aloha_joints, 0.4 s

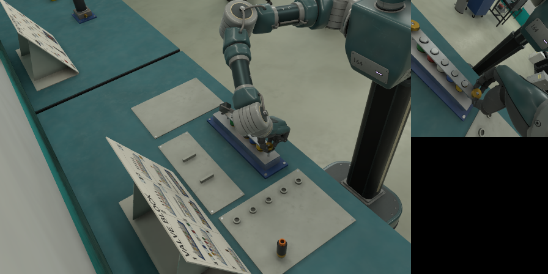R joints 101 16 -113 82 -50 98 45, 452 -19 892, -1 0 -100, -96 -27 1, 17, tips 14 29 124, 24 61 125, 5 60 125, -10 42 57, -22 42 51. Torso joints 629. Base. Camera 958 576 1733, -31 -63 -71, -84 54 -11
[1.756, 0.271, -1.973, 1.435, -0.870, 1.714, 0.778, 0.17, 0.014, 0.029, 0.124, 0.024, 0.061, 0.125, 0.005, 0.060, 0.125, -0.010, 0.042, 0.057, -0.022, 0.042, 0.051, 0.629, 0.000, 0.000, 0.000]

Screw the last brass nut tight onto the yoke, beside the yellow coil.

[1.768, 0.512, -1.979, 1.569, -0.711, 1.288, 1.420, 0.02, 0.018, 0.053, 0.115, 0.021, 0.047, 0.120, 0.005, 0.048, 0.119, -0.011, 0.043, 0.056, -0.022, 0.042, 0.051, 0.629, 0.000, 0.000, 0.000]
